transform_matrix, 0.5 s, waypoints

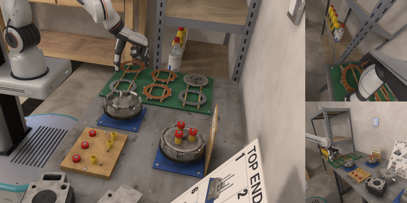R 563 -2 851, 2 0 -100, 77 64 1, 81, tips 21 -4 176, 21 134 178, 9 64 89, -15 60 80, -31 59 73. Camera 804 -1034 1374, -12 82 -56, 98 17 5
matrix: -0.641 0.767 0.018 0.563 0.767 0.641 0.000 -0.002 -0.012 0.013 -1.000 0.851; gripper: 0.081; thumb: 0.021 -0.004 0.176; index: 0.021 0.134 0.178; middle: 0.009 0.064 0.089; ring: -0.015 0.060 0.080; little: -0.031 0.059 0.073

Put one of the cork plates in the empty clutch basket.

matrix: -0.661 0.750 0.017 0.586 0.750 0.661 0.007 -0.173 -0.006 0.017 -1.000 0.915; gripper: 0.066; thumb: 0.021 0.012 0.178; index: 0.021 0.121 0.180; ring: -0.015 0.061 0.080; little: -0.030 0.059 0.073
